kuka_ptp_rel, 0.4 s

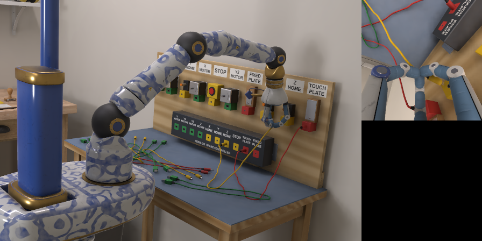R joints 13 42 -4 59 6 70 -19, 662 -143 212, 17 1 -99, 98 3 17, 1, tips 0 -11 132, 7 0 136, -7 0 135. Torso joints 577. Base. Camera -678 -1105 582, 66 72 -23, 75 -66 7

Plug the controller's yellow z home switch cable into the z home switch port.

PTP_REL {A1 -0.09, A2 1.22, A3 0.01, A4 -2.44, A5 -0.01, A6 1.21, A7 0.29}
GRIP(0.0)
SET_index({index_x -3.0, index_y -0.7, index_z -2.1})
SET_middle({middle_x 2.0, middle_y -1.0, middle_z -2.5})
